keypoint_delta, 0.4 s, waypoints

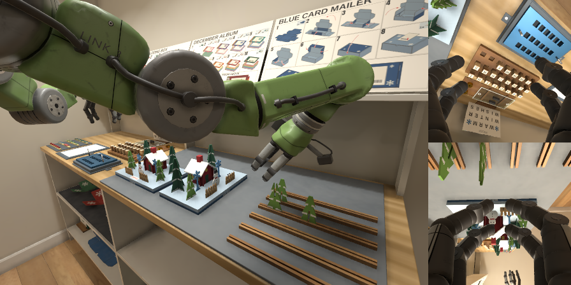R 118 210 467, -45 82 36, -62 0 -78, 13, tips 18 -14 146, 18 15 146, -18 14 147, -18 -14 147. L -482 113 859, 0 98 21, -99 -2 11, 85, tips 18 50 147, 18 -51 146, -18 -51 146, -18 51 146. Base. Camera 348, -1 27 96, 100 5 0

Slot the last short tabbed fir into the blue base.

R522532512504500503498501496i500500500m500500500r500500500 L500500500505500500496500501t500499500i500500500m500500500r500500500 B500500500
